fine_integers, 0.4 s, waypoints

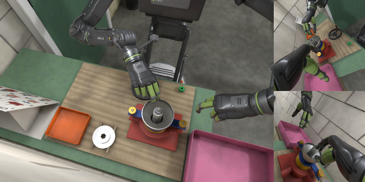R 509 26 224, 38 33 -86, 66 56 50, 22, tips 15 28 124, 23 66 125, 6 66 125, -10 40 66, -21 39 59. L 513 251 234, -1 1 -100, -5 100 1, 96, tips 15 12 123, 24 -105 125, 6 -106 126, -10 -40 66, -21 -39 59. Base. Camera 778 65 787, -43 -15 -89, -27 96 -3
50930,2618,22368,11956,25769,7016,2237,1457,2833,12428,2331,6564,12506,599,6576,12544,-994,4020,6593,-2147,3899,5947,51282,25105,23432,821,-31351,-123,9600,1533,1218,12299,2401,-10509,12454,579,-10613,12558,-997,-4033,6595,-2109,-3905,5929,0,0,0

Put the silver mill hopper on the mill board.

50518,2185,17828,11953,25769,7020,2261,1464,2815,12431,2331,6581,12510,597,6592,12550,-999,4021,6601,-2081,3893,5866,51245,25095,23380,822,-31348,-118,9600,1536,1230,12349,2404,-10595,12423,573,-10684,12555,-1003,-4044,6552,-2163,-3896,5923,-7,-4,1
